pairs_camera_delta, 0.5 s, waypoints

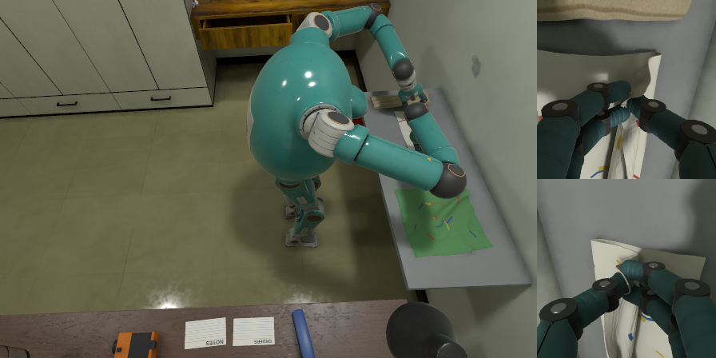R 615 -114 1163, 55 43 71, -84 30 46, 0, tips 0 -4 145, 12 4 147, -12 2 146. L 625 -297 1282, 55 44 71, 84 -32 -45, 0, tips 0 9 146, 12 -5 147, -12 -4 147. Base. Camera 1840, -5 -53 -85

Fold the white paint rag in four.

R: position x=-10 y=+5 z=+7 rotation rx=-0.4 ry=+6.1 rz=-3.9 thumb thumb_x=+0 thumb_y=+21 thumb_z=-13 index index_x=+0 index_y=-18 index_z=-10 middle middle_x=+0 middle_y=-17 middle_z=-9 | L: position x=-10 y=+4 z=+8 rotation rx=+0.6 ry=+6.4 rz=-3.9 thumb thumb_x=+0 thumb_y=-23 thumb_z=-13 index index_x=+0 index_y=+18 index_z=-9 middle middle_x=+0 middle_y=+19 middle_z=-10 | base forward=+0 left=+0 turn_left=+0.0
